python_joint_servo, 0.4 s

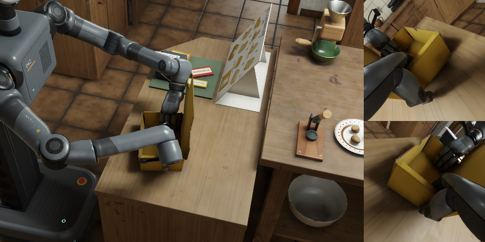R joints 61 42 -55 68 105 -76 -74, 630 -138 822, 3 -2 -100, -21 98 -2, 11, tips 17 41 122, 25 68 128, 6 69 128, -14 68 123. L joints 39 33 -29 88 79 -83 -58, 583 96 820, 4 -2 -100, 10 100 -1, 39, tips 17 -22 124, 27 -79 123, 6 -75 124, -15 -74 121. Torso joints 596. Base. Camera 861 -1195 2179, -12 69 -72, 98 21 4
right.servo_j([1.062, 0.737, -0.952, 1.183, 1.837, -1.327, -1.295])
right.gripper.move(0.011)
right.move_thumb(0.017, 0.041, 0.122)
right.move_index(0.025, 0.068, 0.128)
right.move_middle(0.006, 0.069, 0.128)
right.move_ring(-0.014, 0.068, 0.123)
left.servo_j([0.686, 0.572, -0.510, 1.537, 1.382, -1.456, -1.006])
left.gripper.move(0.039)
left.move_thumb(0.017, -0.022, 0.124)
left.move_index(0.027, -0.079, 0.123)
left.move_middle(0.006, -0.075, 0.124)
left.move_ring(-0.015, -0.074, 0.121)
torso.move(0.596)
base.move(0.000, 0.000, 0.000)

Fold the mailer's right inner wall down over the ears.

right.servo_j([1.061, 0.730, -0.964, 1.180, 1.823, -1.316, -1.290])
right.gripper.move(0.000)
right.move_thumb(0.020, 0.057, 0.115)
right.move_index(0.025, 0.066, 0.128)
right.move_middle(0.006, 0.067, 0.128)
right.move_ring(-0.014, 0.065, 0.122)
left.servo_j([0.693, 0.573, -0.506, 1.532, 1.387, -1.463, -1.006])
left.gripper.move(0.036)
left.move_index(0.026, -0.073, 0.123)
left.move_middle(0.006, -0.073, 0.124)
left.move_ring(-0.015, -0.073, 0.121)
